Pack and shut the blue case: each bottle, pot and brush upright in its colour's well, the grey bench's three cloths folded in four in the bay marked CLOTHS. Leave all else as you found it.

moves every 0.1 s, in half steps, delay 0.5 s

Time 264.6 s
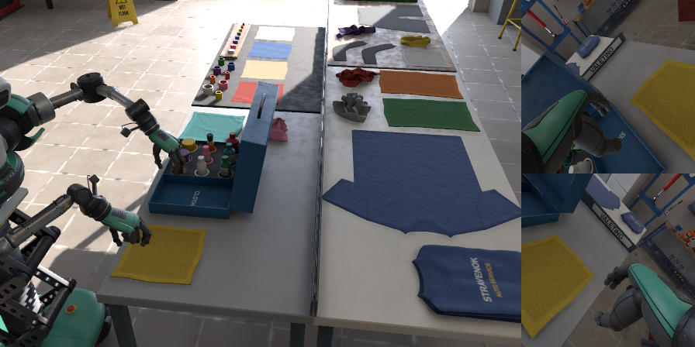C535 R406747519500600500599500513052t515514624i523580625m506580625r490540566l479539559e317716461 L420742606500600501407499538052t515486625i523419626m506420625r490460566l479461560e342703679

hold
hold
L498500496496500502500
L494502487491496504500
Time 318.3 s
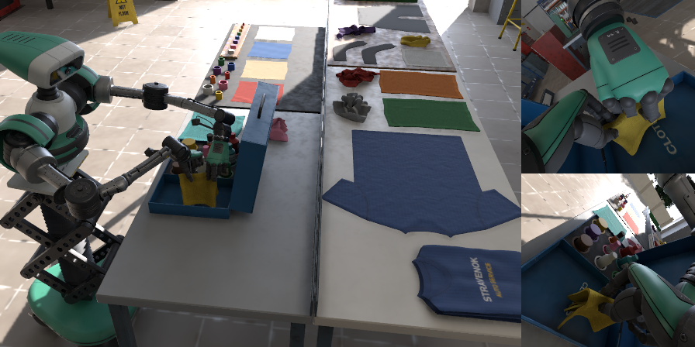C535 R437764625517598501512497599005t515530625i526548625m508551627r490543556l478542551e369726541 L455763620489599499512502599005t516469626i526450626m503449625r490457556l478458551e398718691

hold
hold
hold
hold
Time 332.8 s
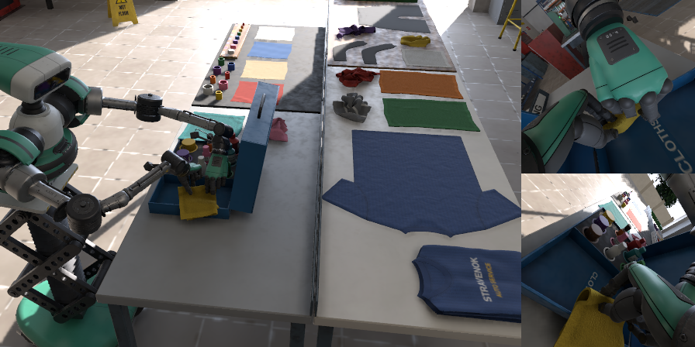C535 R436773618517598501511497599005t515530625i526548625m508551627r490543556l478542551e372731530 L455773613489599499511502599005t516469626i526450626m503449625r490457556l478458551e393723677

L500498500
hold
hold
hold
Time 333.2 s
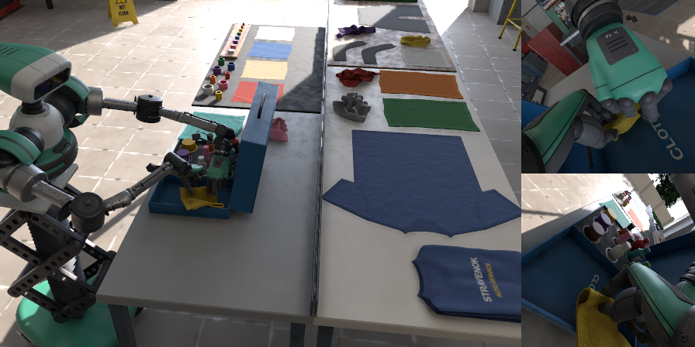C535 R437778622517598501511497599005t515530625i526548625m508551627r490543556l478542551e373733534 L455777618490599499511502599005t516469626i526450626m503449625r490457556l478458551e392725679

hold
hold
hold
hold
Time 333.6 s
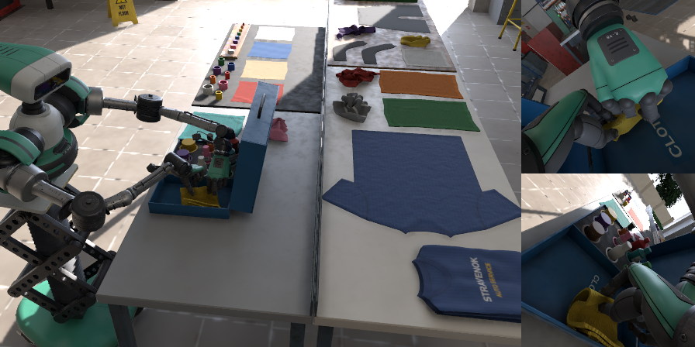C535 R437778623518598501511497599005t515530625i526548625m508551627r490543556l478542551e374732534 L455778618490599499511502599005t516469626i526450626m503449625r490457556l478458551e393725679

hold
hold
hold
R499502507 L499502507
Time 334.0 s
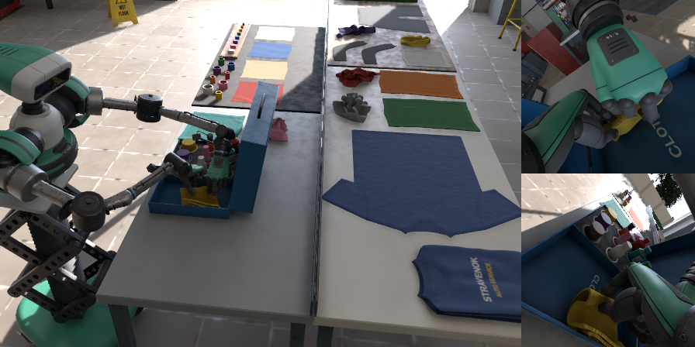C535 R437778623518598501511497599005t515530625i526548625m508551627r490543556l478542551e374732534 L455778618490599499511502599005t516469626i526450626m503449625r490457556l478458551e393725679

R501504515 L501504515
R500508520 L503508521
R501508521 L504508522
R501508521 L502508523
R502508523 L502506523
R502510523 L502508523
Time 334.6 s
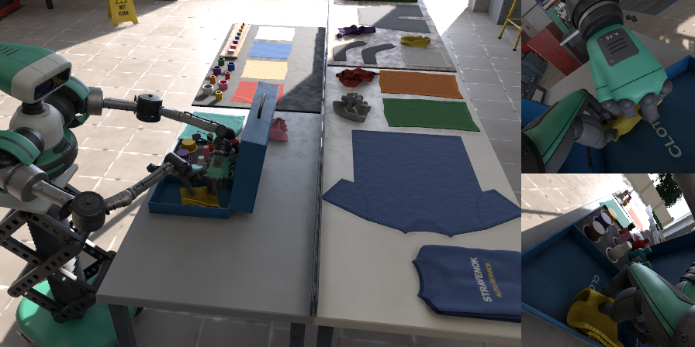C535 R437779623518598501511497599005t515530625i526548625m508551627r490543556l478542551e374732534 L455778619490599499511502599005t516469626i526450626m503449625r490457556l478458551e392725680

R502510523 L501508521
R501510521 L501510521
R501510521 L501510521
R502510519 L502512523
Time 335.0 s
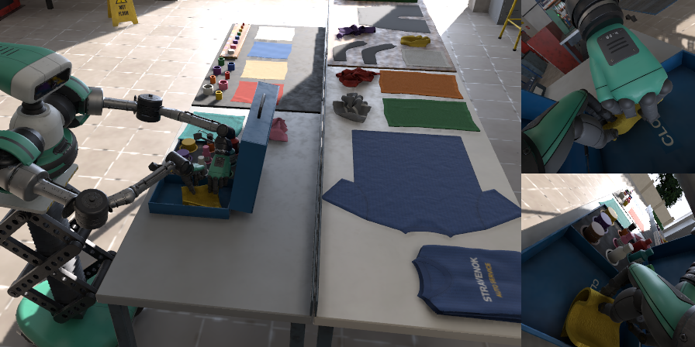C535 R437780628517598501511497599005t515530625i526548625m508551627r490543556l478542551e375733538 L456780623489599499511502599005t516469626i526450626m503449625r490457556l478458551e392726681

R503510521 L502512523
R501512521 L503512521
R500512520 L502510519
R501510517 L501510517
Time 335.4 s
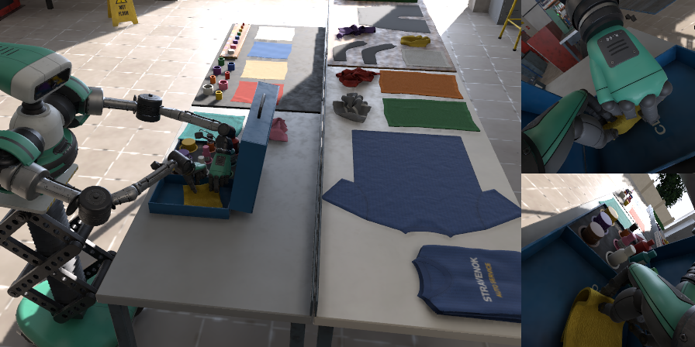C535 R438783633517598501511497599005t515530625i526548625m508551627r490543556l478542551e376734543 L456782628490599499512502599005t516469626i526450626m503449625r490457556l478458551e391727683

R501508515 L501508515
R500506509 L500504509
L500502504
hold
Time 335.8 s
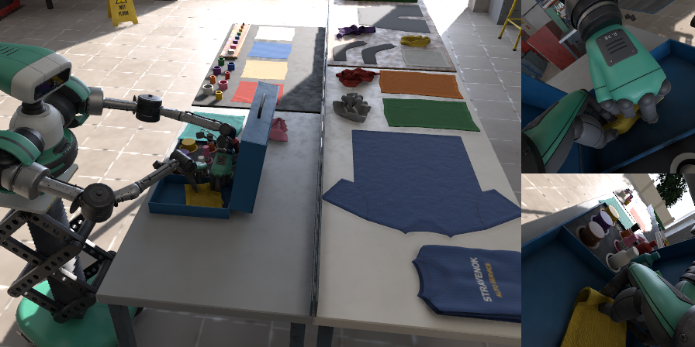C535 R438785637517598501511497599005t515530625i526548625m508551627r490543556l478542551e376735548 L457785633490599499511502599005t516469626i526450626m503449625r490457556l478458551e391728684

R500498500
Ri493488495
Rt502524492i496495498m497491494r500499502l500499501 L500498500t501477492i496507497m502505496r500501502l500501501
R500496500t501508497i499507500m499507498r500497506l501498506 L500496500t500493497i499492501m502493499r500501504l501502506
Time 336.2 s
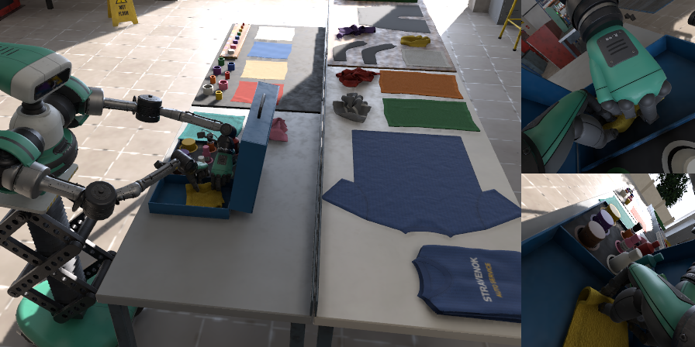C535 R439787640517598501511497599005t515530625i526548625m508551627r490543556l478542551e376735551 L457786636490599499511502599005t516469626i526450626m503449625r490457556l478458551e391728685

Rt502496499i501516501m499514498r500497509l501498505 L500496500t499504498i499488499m502484500r500504507l501502505
R500496500t502494499i500517500m499517499 L500496500t500506499i500483500m501484501r500502508l501501507
R500494500t502492500i499517498m499514498r500500504l500500502 L500496500t500507500i499483497m501486501r500501505
Ri500507498m500506499r500500502 L500494500i499489498m501495500r500499503l500501502
R500494500t500499500i500501499m500501500l500500502 L499492498t500501500i499497500m501500500l500500501
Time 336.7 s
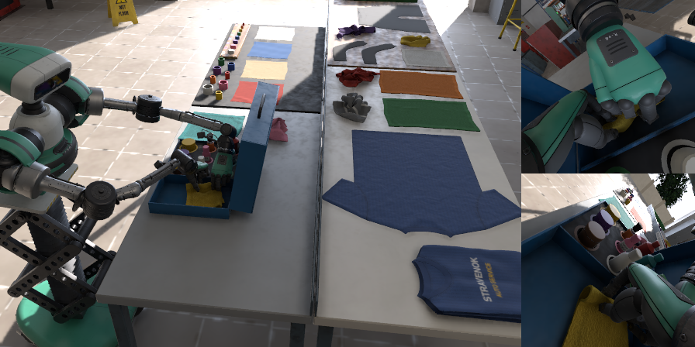C535 R439787640518598501511497599005t513530625i522550626m508551627r490543556l478541551e376735551 L457786636490599499511502599005t516470626i525450626m504449625r490457556l478458551e391728685

R498492501m500499501r500500501 L499492498t500499500i500502501m500502500r500500501
R498490501i500498501l500500502 L500492500
R500490500 L500490500
Rl501500501
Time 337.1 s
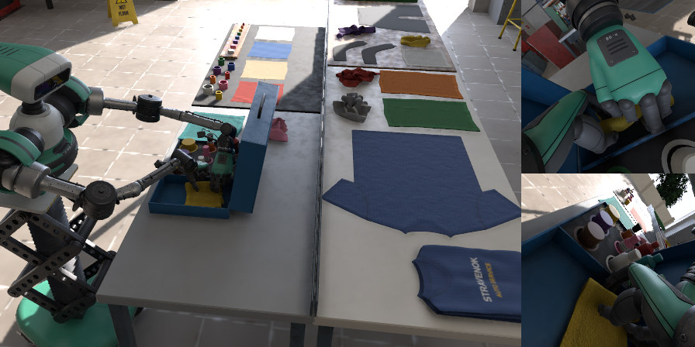C535 R439786640517598501511497599027t515526624i524568626m506568625r490540565l479539556e377735551 L457786636490599499512502599027t515474624i524434625m506431625r490460565l479461558e391728685

hold
hold
R500490500t499494500i500506500m500506500 L498490501t500506500i500494500m500494500
R500480500t499492500i500508500m500508500 L498480501t500508500i500492500m500492500
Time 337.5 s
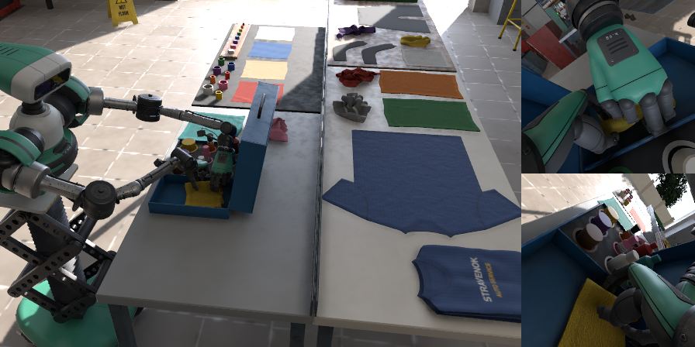C535 R439785640518598501511497599029t516525624i524569625m506569625r490540566l478539558e377735551 L457784636490599499512502599029t515475624i524431625m507431625r490460566l479461559e391727685

R499470498 L500472500
R497466499t500496500 L500466500t500504500i500496500
R496456495e506476488 L499458503e502478513
R493448490501504502500e506472480 L497450508500498500500e499474521
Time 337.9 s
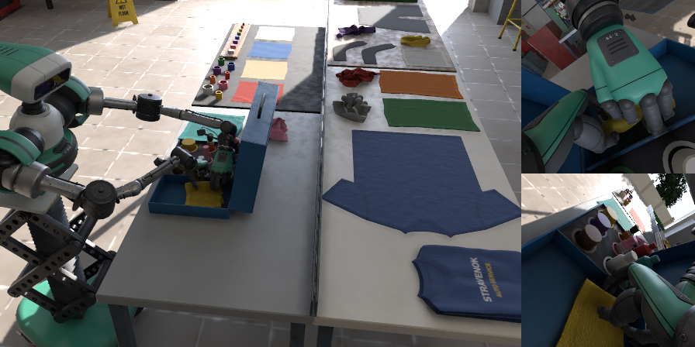C535 R439784640517598501511497599029t516525624i524569626m506569625r490540566l479539559e377734551 L457783636490599499512502599029t515475624i524432625m506431625r490460566l479461559e391727685

R487442477500516504500 L497440517501486497500e489474547
R477442466499526507500 L492436526503474496500
R473444457499530507500 L489436532503468496500
R471446454499532507500 L488436535502468495500
